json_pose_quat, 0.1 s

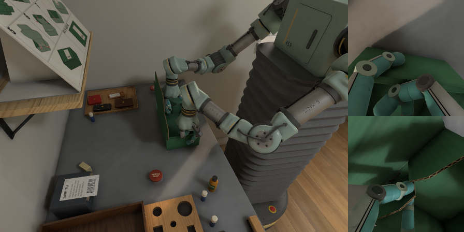R 543 -146 45, 6 11 -99, -32 94 8, 72, tips 0 5 141, 95 54 129, -13 12 146. L 505 70 49, 5 6 -100, 67 74 8, 29, tips 0 -28 92, 17 -1 147, -21 -9 147. Base. Camera 646 612 696, -12 -73 -67, -99 14 2
{"right": {"position": [0.543, -0.146, 0.045], "rotation": [0.039, -0.162, 0.985, 0.048], "gripper": 0.072, "thumb": [0.000, 0.005, 0.141], "index": [0.095, 0.054, 0.129], "middle": [-0.013, 0.012, 0.146]}, "left": {"position": [0.505, 0.070, 0.049], "rotation": [0.014, 0.361, 0.932, 0.037], "gripper": 0.029, "thumb": [0.000, -0.028, 0.092], "index": [0.017, -0.001, 0.147], "middle": [-0.021, -0.009, 0.147]}, "base": [0.000, 0.000, 0.000]}

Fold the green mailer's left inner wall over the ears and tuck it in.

{"right": {"position": [0.544, -0.147, 0.041], "rotation": [0.044, -0.162, 0.985, 0.043], "thumb": [0.000, 0.019, 0.130], "index": [0.094, 0.053, 0.130], "middle": [0.003, -0.004, 0.135]}, "left": {"position": [0.504, 0.075, 0.041], "rotation": [0.012, 0.359, 0.933, 0.033], "gripper": 0.030, "thumb": [0.000, -0.020, 0.097], "index": [0.013, -0.007, 0.147], "middle": [-0.030, -0.014, 0.148]}}
